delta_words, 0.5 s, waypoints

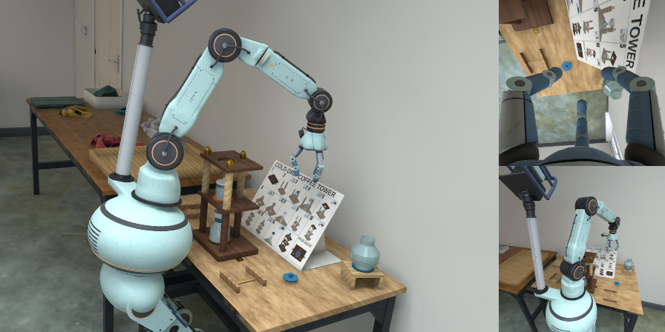R 249 505 1588, 0 100 1, 99 0 -14, 66, tips 0 -41 147, 36 21 147, -36 21 147. Base. Camera 839, 3 30 95, 100 -9 0

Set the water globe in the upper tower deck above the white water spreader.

R right 170 down 76 near 88 tipnear 1 cw 7 close 1t500500500i500500500m500500500 B500500500
